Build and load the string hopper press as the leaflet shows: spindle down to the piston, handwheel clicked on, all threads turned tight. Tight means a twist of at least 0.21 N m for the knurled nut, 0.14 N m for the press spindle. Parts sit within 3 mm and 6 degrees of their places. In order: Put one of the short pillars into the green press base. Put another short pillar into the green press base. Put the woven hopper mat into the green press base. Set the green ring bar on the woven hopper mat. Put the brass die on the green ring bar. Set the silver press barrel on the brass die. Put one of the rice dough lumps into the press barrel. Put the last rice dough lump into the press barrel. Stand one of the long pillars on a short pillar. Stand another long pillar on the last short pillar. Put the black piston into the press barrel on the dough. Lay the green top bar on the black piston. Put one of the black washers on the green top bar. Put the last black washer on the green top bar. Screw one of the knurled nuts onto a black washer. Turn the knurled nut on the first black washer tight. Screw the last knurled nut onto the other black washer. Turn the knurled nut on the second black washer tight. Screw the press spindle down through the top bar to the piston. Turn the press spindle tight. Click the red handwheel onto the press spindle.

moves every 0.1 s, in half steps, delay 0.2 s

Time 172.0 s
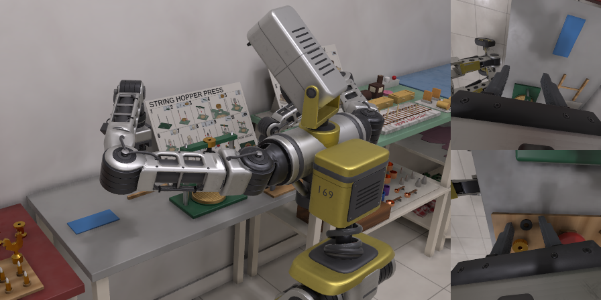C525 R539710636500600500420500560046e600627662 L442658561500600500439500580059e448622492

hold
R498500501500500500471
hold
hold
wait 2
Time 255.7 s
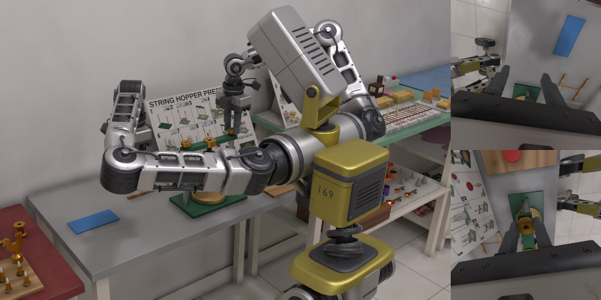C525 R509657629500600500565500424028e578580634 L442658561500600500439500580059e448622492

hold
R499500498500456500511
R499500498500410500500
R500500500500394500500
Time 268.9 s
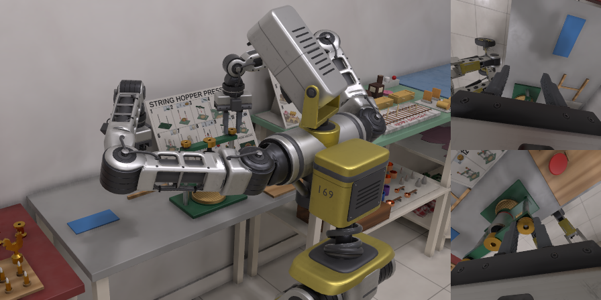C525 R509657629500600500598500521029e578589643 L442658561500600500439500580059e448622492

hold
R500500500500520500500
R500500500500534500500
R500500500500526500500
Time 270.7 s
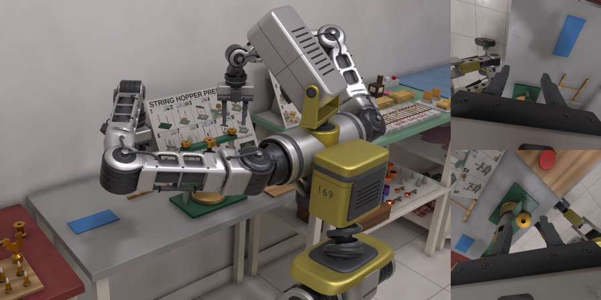C525 R512649630500600500600500508050e583585641 L442658561500600500439500580059e448622492

R587548542499428498500
R587552542502428499500e584546531
R587552542502430499500e586548523
R587552542499430498500e586554516
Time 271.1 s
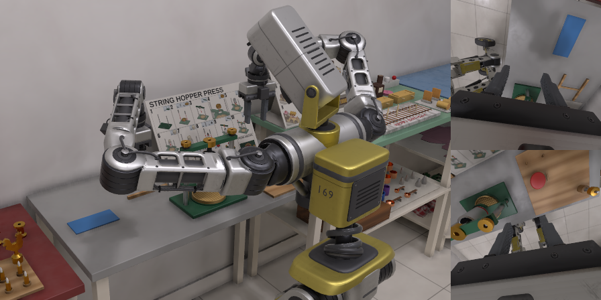C525 R530652639500600500583500556050e602592650 L442658561500600500439500580059e448622492

R585552543499428498500
R585552543500428500500
R587552542500430500500
R587552542502430499500
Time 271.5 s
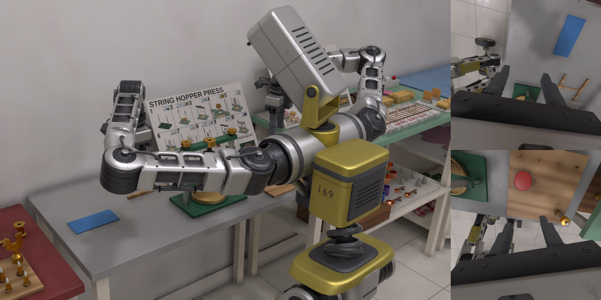C525 R549664649500600500543500590050e621604654 L442658561500600500439500580059e448622492

R585552540502430499500
R580550539500432500500
R566540531499444498500
R549528523501460497500
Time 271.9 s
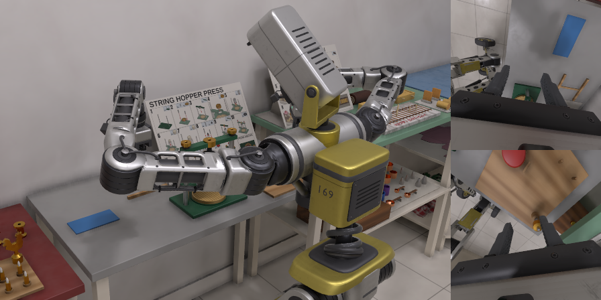C525 R568675658500600500492500600050e640619650 L442658561500600500439500580059e448622492

R525514513502478499500
hold
R500500500
hold
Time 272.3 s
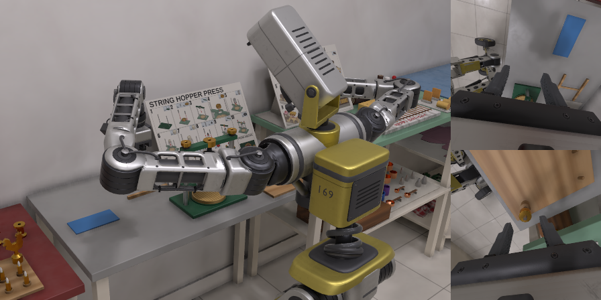C525 R578681663500600500461500592050e649627645 L442658561500600500439500580059e448622492

R500504500
R499520498
R497538495
R496544498
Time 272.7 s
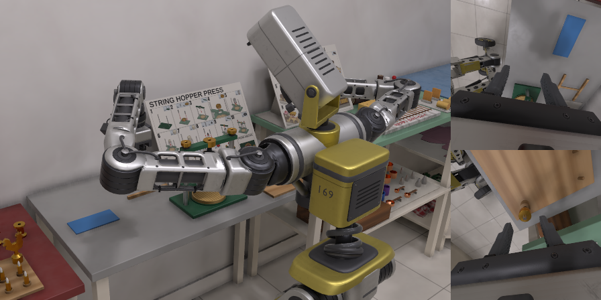C525 R579682663500600500461500592050e649627645 L442658561500600500439500580059e448622492

R499544498
R500536500
R500526500
R500514500
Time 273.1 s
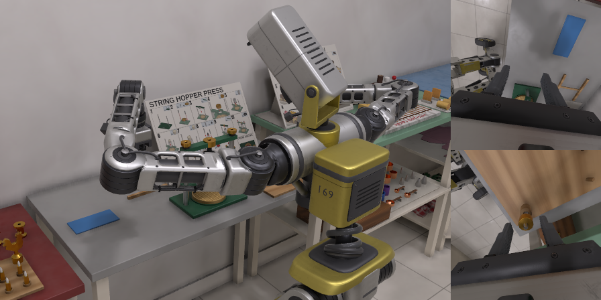C525 R578691662500600500461500592050e648628646 L442658561500600500439500580059e448622492

R500504500
hold
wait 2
R500500500500500500460
R500500500500500500460
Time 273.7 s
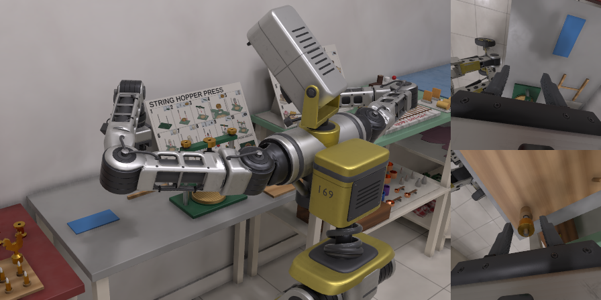C525 R578694662500600500461500592050e648629646 L442658561500600500439500580059e448622492

R500500500500500500467
hold
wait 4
R500474500
R499450498500498500500
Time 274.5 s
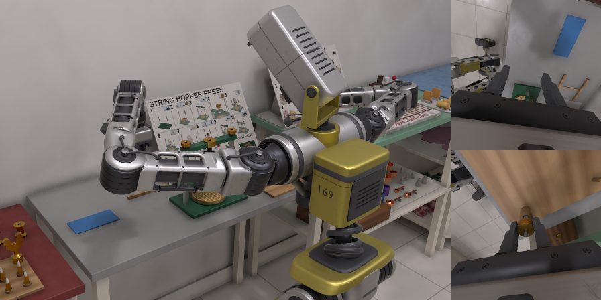C525 R578694662500600500461500592027e648629646 L442658561500600500439500580059e448622492

R492438491500492500500
R482438483500482500500
R462440463500460500500
R445444445499438498500
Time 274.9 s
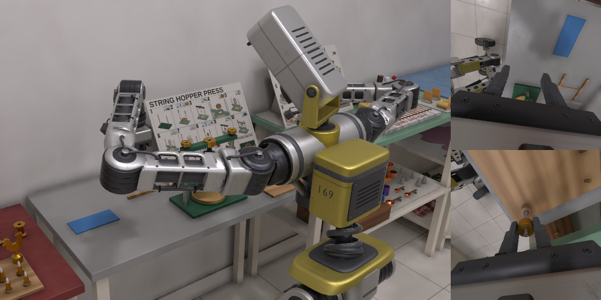C525 R578686661500600500459500591027e648628646 L442658561500600500439500580059e448622492

R437446436499430498500
R436448434498430501500
R436448434498428501500e432446520
R436446434500428500500
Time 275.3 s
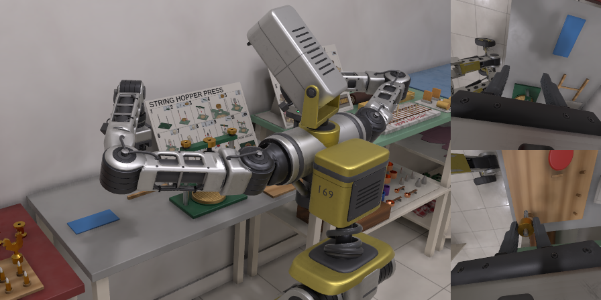C525 R567673651501600500427500568027e639620651 L442658561500600500439500580059e448622492

R434446438500430500500
R431450442498430501500
R426454448498428501500
R422456453498428501500e407460496
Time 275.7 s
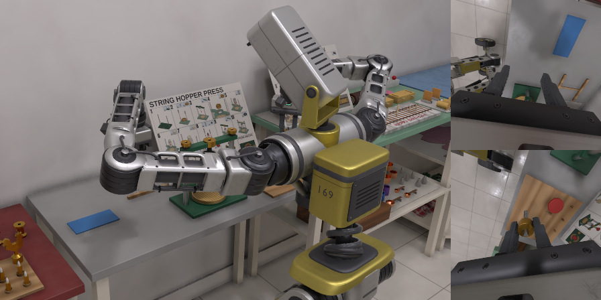C525 R551660635501600501401501514027e618606655 L442658561500600500439500580059e448622492

R418458458498430501500
R414462463500430500500
R408466469500428500500
R403468475501428502500e403490479
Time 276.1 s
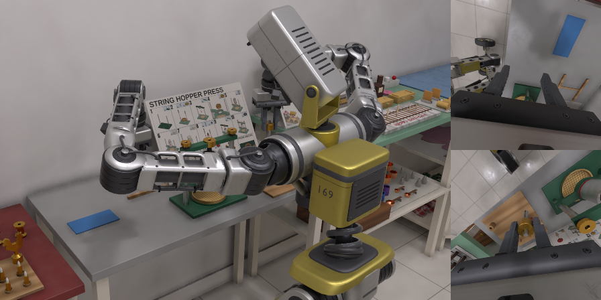C525 R534651625500600500408500461027e597599654 L442658561500600500439500580059e448622492

R403470479499430503500e406494473
R402472480500430500500e407500467
R403472482500430500500e407504460
R407474482501432502500e416504454
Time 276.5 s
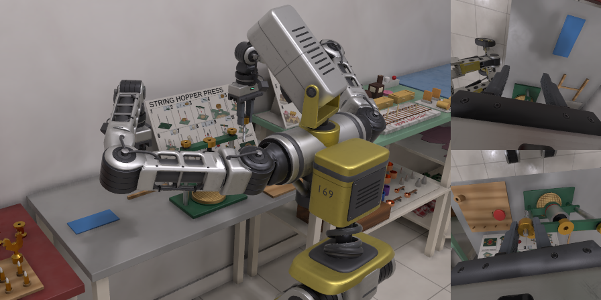C525 R516645620500600500436500424027e581598650 L442658561500600500439500580059e448622492

R425478487501446502500e435504459
R446484490501462502500e452502467
R472492497501480502500
hold
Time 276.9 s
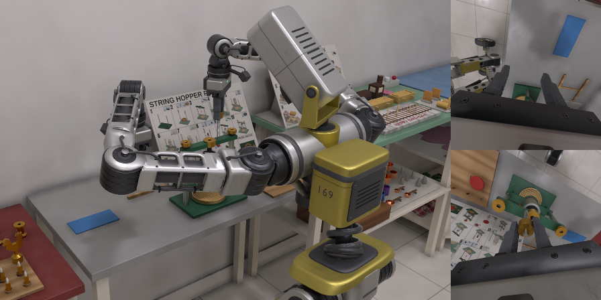C525 R495639616501600500481500402027e560599639 L442658561500600500439500580059e448622492

hold
R500498500500500500500
hold
hold
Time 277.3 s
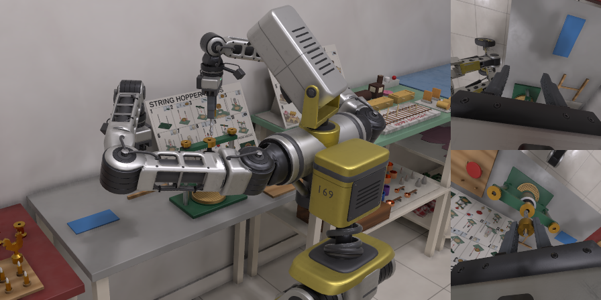C525 R493639616500600500487500401027e559599639 L442658561500600500439500580059e448622492

R496502498
R491506497
R492510498
R497512499
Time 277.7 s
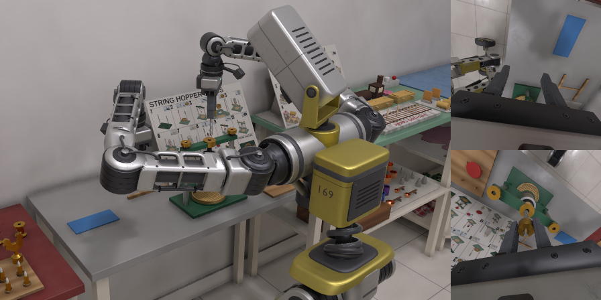C525 R492639615500600500487500401027e558600638 L442658561500600500439500580059e448622492

hold
R500502500
R500500500
hold
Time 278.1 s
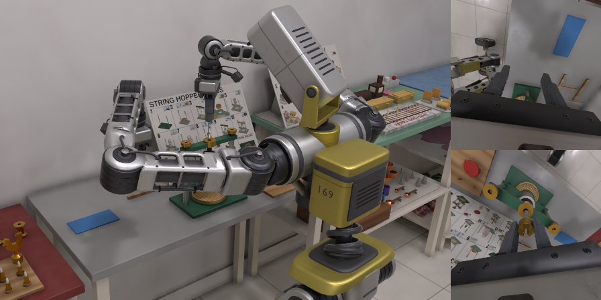C525 R491641615500600500487500401027e558600638 L442658561500600500439500580059e448622492

hold
R502504499
R503508501
R501510502
R500510500
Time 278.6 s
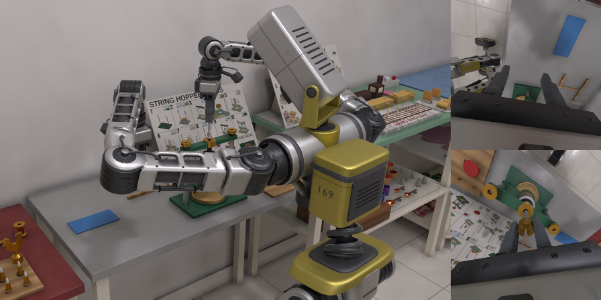C525 R492642615500600500487500401027e558601638 L442658561500600500439500580059e448622492

R499510498
R500508500
hold
hold
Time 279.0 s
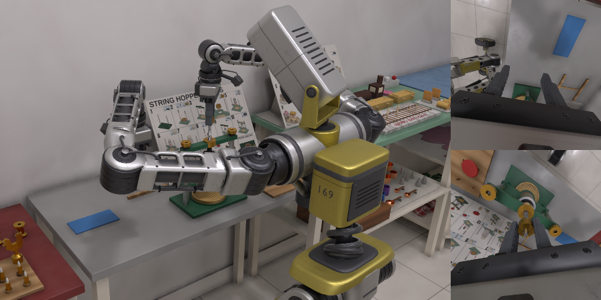C525 R491644615500600501487501401027e558602639 L442658561500600500439500580059e448622492

R500502500498542501500
R500502500498586501500
R500502500500604500500e507482493
R500502500500606500500
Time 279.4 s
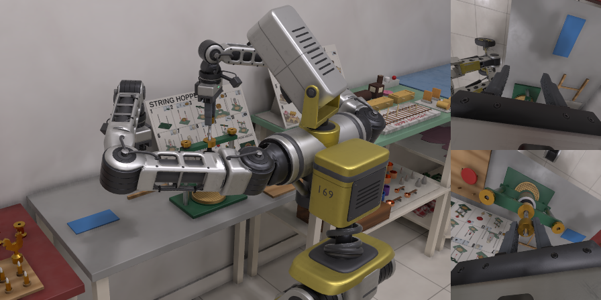C525 R491644615500600500467500406027e558601639 L442658561500600500439500580059e448622492

R500502500500606500500
R500502500500604500500
R500502500500604500500e508478490
R500502500500606500500
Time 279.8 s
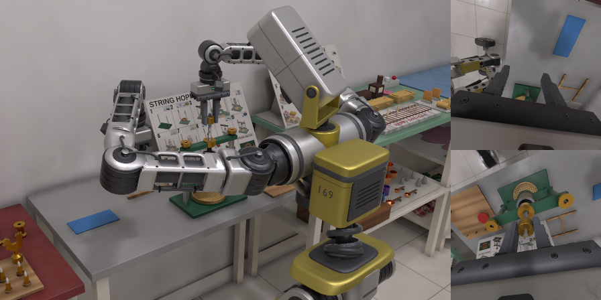C525 R491644615500600500410500457027e559598638 L442658561500600500439500580059e448622492

R500502500500606500500
R500502500500604500500
R500502500500604500500e506476484
R500502500500604500500
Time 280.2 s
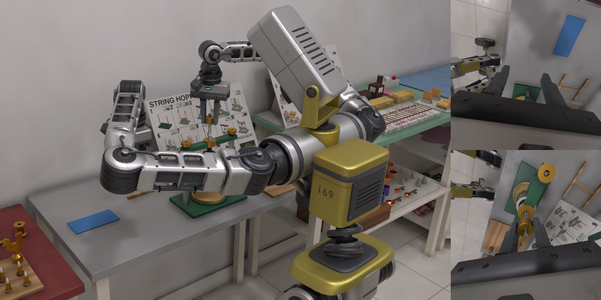C525 R491644615500600500406500534027e561593635 L442658561500600500439500580059e448622492

R500502500500604500500
R500502500500606500500
R500502500502606499500
R500502500502604499500e501476476
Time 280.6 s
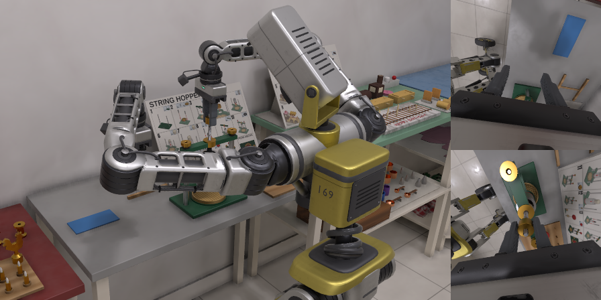C525 R491644615500600500457500590027e562589632 L442658561500600500439500580059e448622492

R500502500500604500500
R500502500500604500500
R500502500500604500500e499478469
R500502500500606500500
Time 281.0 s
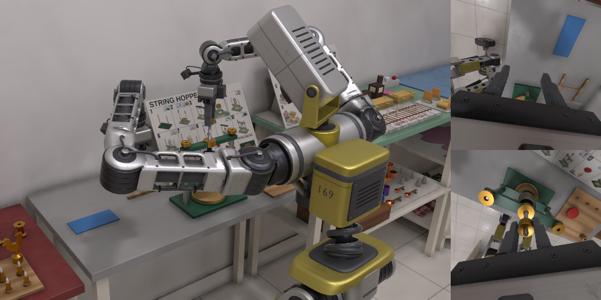C525 R491645615500600500534500594027e562584628 L442658561500600500439500580059e448622492

R500502500500606500500
R500502500500604500500
R500502500500604500500e497488481
R498502501500604500500e497494488
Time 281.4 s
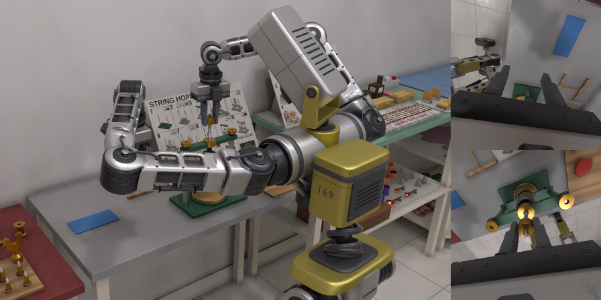C525 R491645616500600500594500534027e563579620 L442658561500600500439500580059e448622492

R498502501500604500500e497498495
R498502501500606500500e497502499
R500502500500606500500
R500502500500598500500
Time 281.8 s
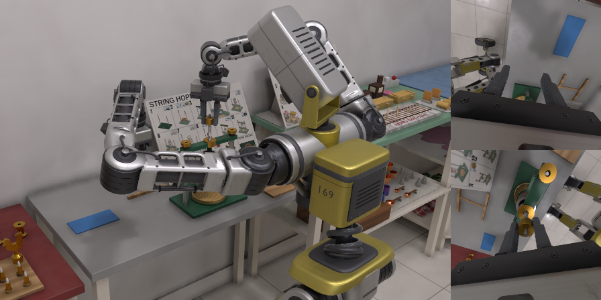C525 R491645616500600500590500457027e562578618 L442658561500600500439500580059e448622492

R498502501500560500500
R498502501500522500500
hold
hold
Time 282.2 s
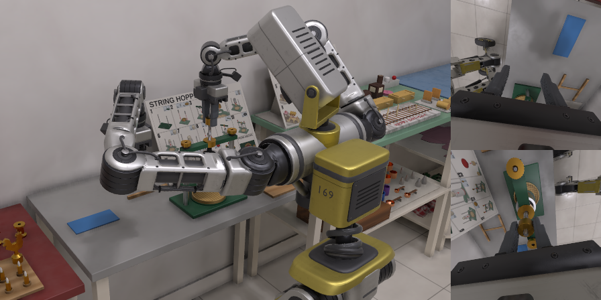C525 R491645616500600500561500421027e562576615 L442658561500600500439500580059e448622492

R500500500500500500500
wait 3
R500502500500454500510e501516531
R499502498500410500500
R498502501500396500500
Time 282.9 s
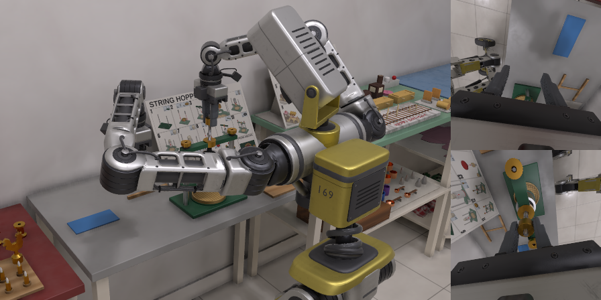C525 R491645616500600500560500420027e562576615 L442658561500600500439500580059e448622492

R500500500500396500500
R500500500500396500500
R500502500500396500500
R500500500500396500500
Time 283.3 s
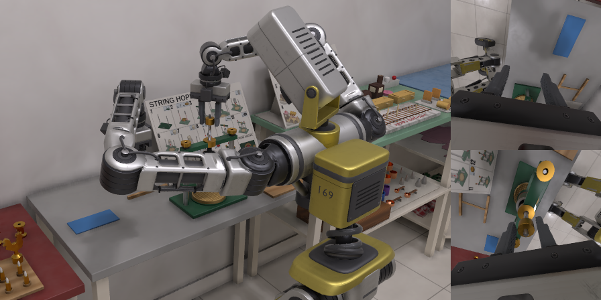C525 R491645615500600500599500489037e563582625 L442658561500600500439500580059e448622492

R500500500500396500500
R500500500500396500500
R500500500500396500500
R500500500500396500500e495518515
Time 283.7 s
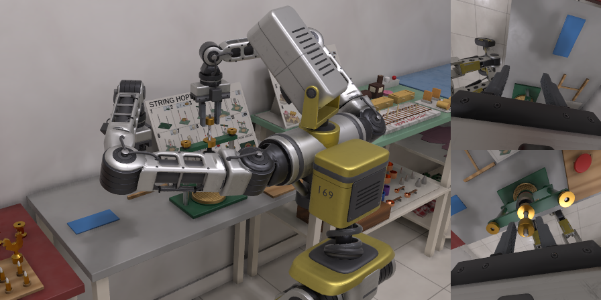C525 R491645615500600500578500562037e562588631 L442658561500600500439500580059e448622492

R500500500500396500500
R500500500500396500500
R500502500500396500500
R500502500500396500500e497510507
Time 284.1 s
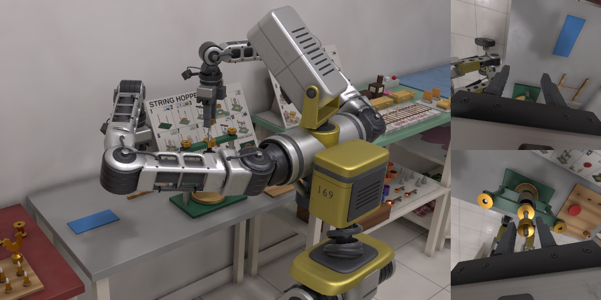C525 R491645615500600500521500598037e561591633 L442658561500600500439500580059e448622492

R500500500500396500500
R499500498500396500500
R500500500500396500500
R500500500500396500500
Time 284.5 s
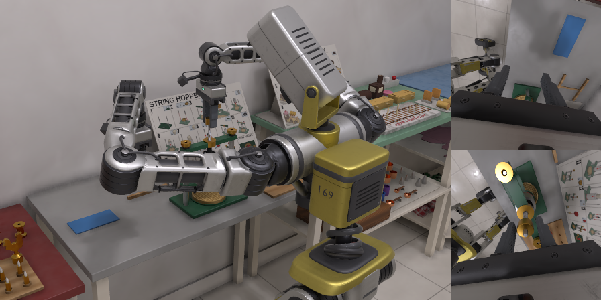C525 R491645615500600500438500579037e560596636 L442658561500600500439500580059e448622492

R500500500500396500500e495514508
R500500500500396500500
R500500500500396500500
R500502500500396500500
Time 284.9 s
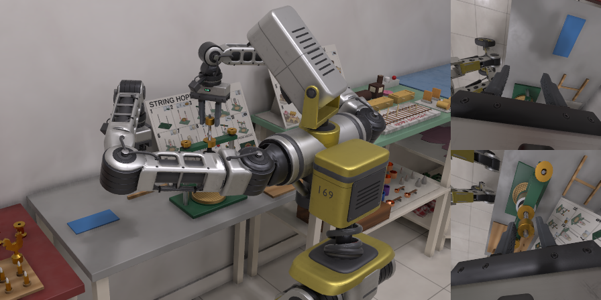C525 R491645615500600500402500522037e559599638 L442658561500600500439500580059e448622492

R500500500500396500500
R501500502500396500500
R500500500500396500500e497510502
R500500500502396499500
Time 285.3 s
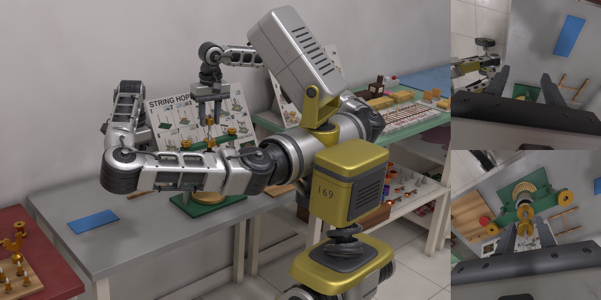C525 R491645615500600500415500447037e558603640 L442658561500600500439500580059e448622492

R499500498502402499500
R500500500500438500500
hold
hold
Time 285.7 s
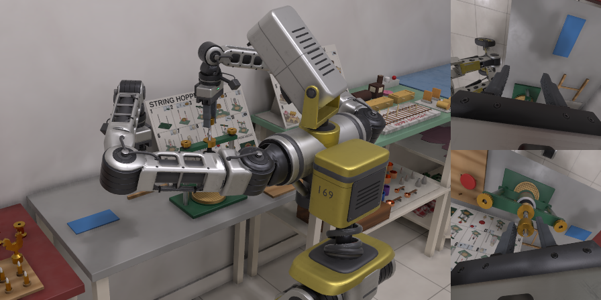C525 R491645615500600500481500402037e557606641 L442658561500600500439500580059e448622492

R500500500500500500500
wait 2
R500502500500544500463
R500502500500588500500
R500502500500604500500
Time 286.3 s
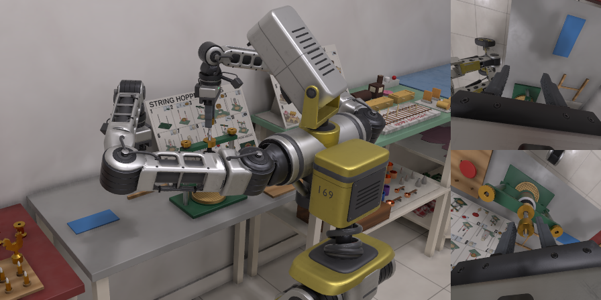C525 R491645615500600500485500401037e557606641 L442658561500600500439500580059e448622492

R500502500500604500500
R500500500500604500500e505480492
R500500500500604500500
R500500500500604500500
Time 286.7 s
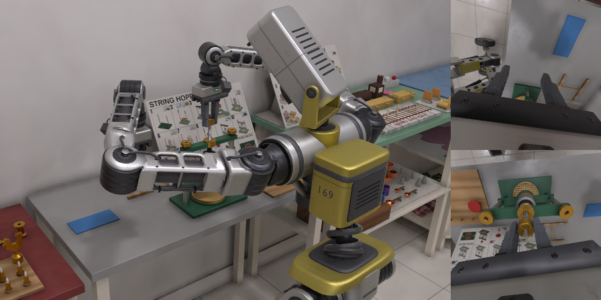C525 R491646615500600500424500434027e558604640 L442658561500600500439500580059e448622492

R500500500500604500500
R500502500500604500500e503478491
R500502500500604500500
R500502500500604500500
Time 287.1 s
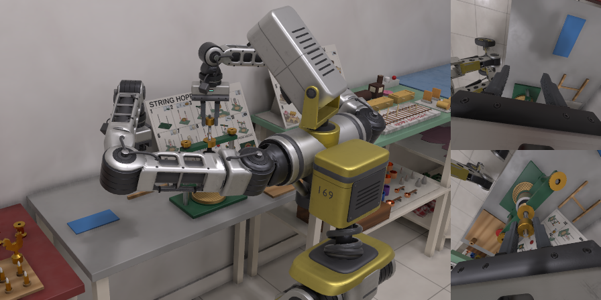C525 R491646615500600500400500506027e559600639 L442658561500600500439500580059e448623492

R500502500500604500500
R500502500500604500500
R500502500500604500500e505476485
R500502500500604500500
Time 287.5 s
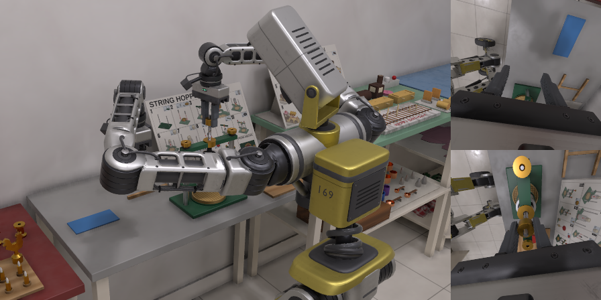C525 R491646615500600500441500581027e560595636 L442658561500600500439500580059e448622492

R500502500500604500500
R500502500500604500500
R500502500500604500500
R500502500500604500500e503476479
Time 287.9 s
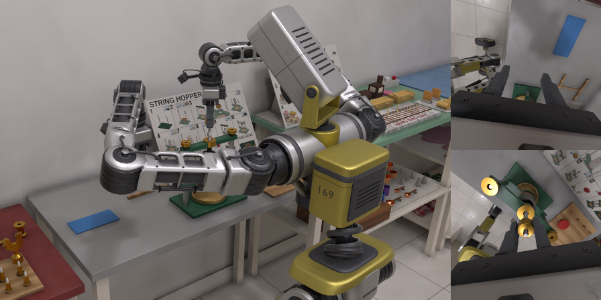C525 R491646615500600500515500599027e561590633 L442658561500600500439500580059e448622492

R500502500500604500500
R500502500500604500500
R500500500500604500500
R500500500500604500500
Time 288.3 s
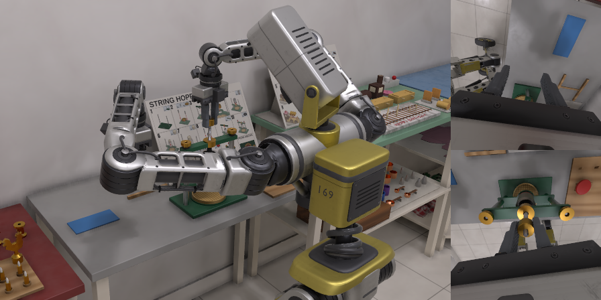C525 R491646615500600500574500567027e562586630 L442658561500600500439500580059e448622492

R500500500500604500500e499478469
R500500500500604500500
R500500500500604500500
R500500500500604500500
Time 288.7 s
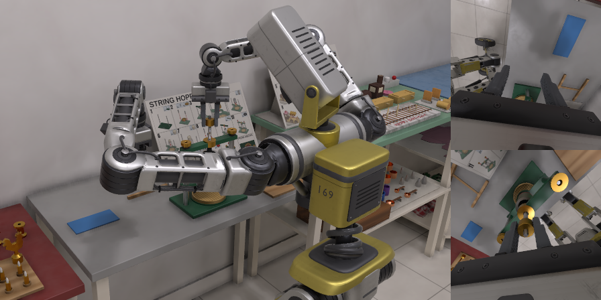C525 R491646615500600500600500496027e562582624 L442658561500600500439500580059e448622492

R500500500500596500500
R500500500500560500500
hold
hold
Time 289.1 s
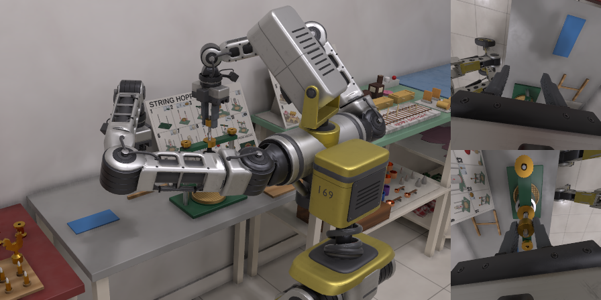C525 R491646615500600500565500424027e562578617 L442658561500600500439500580059e448622492

R500500500500500500500
hold
R500500500500492500510
R500500500500456500500
R500500500500418500500
